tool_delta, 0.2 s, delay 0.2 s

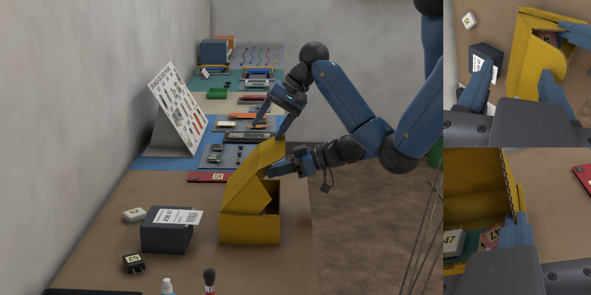R 125 602 1450, -94 31 9, 10 0 100, 2. L 110 459 1405, -52 85 5, 85 52 -8, 59. Base. Camera 715, -1 34 94, 100 2 0

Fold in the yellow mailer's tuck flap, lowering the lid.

R501500502500499500498 L499532523496500501501 B500500500
